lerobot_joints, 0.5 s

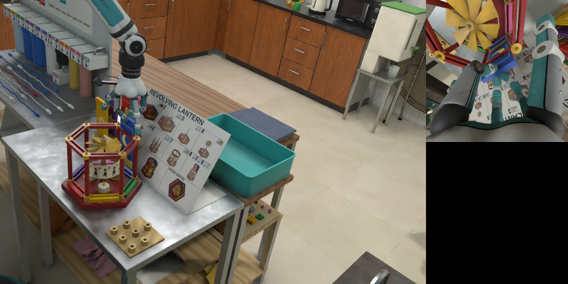R joints 23 39 103 0 38 -19, 547 -210 1050, -1 0 -100, 100 -7 -1, 8, tips 0 -12 146, 95 -31 143, 7 10 146, -7 10 146, -89 -29 145. Torso joints 883. Base. Camera -258 -1159 1715, 70 51 -50, 65 -75 14
{"j1.pos": 23.3, "j2.pos": 39.4, "j3.pos": 103.0, "j4.pos": -0.2, "j5.pos": 38.2, "j6.pos": -19.3, "grip.pos": 5, "thumb_x.pos": 0.0, "thumb_y.pos": -11.9, "thumb_z.pos": 145.9, "index_x.pos": 95.2, "index_y.pos": -30.8, "index_z.pos": 142.9, "middle_x.pos": 7.0, "middle_y.pos": 9.5, "middle_z.pos": 145.8, "ring_x.pos": -6.8, "ring_y.pos": 9.6, "ring_z.pos": 145.6, "little_x.pos": -89.3, "little_y.pos": -28.7, "little_z.pos": 144.9, "t1.pos": 883.4, "forward.pos": 0.0, "left.pos": 0.0, "turn_left.pos": 0.0}

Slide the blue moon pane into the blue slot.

{"j1.pos": 23.3, "j2.pos": 40.9, "j3.pos": 102.9, "j4.pos": -0.2, "j5.pos": 36.6, "j6.pos": -19.3, "grip.pos": 5, "thumb_x.pos": 0.0, "thumb_y.pos": 13.2, "thumb_z.pos": 127.5, "index_x.pos": 94.4, "index_y.pos": -30.8, "index_z.pos": 143.3, "middle_x.pos": -0.1, "middle_y.pos": -12.3, "middle_z.pos": 130.9, "ring_x.pos": 0.3, "ring_y.pos": -11.2, "ring_z.pos": 131.7, "little_x.pos": -89.6, "little_y.pos": -28.9, "little_z.pos": 144.7, "t1.pos": 883.4, "forward.pos": 0.0, "left.pos": 0.0, "turn_left.pos": 0.0}
